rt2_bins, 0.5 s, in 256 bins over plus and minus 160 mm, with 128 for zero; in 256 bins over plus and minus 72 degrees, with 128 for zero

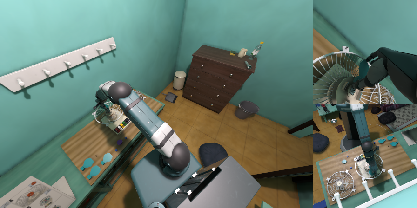R 728 214 948, -2 -5 -100, 94 34 -4, 52, tips 16 2 125, 15 94 126, 6 44 63. Base. Camera 5 132 1666, 54 -35 -77, -54 -84 0

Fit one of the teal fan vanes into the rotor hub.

0 128 128 122 128 128 128 156 128 124 127 128 131 128 128 128 128 128 128 128
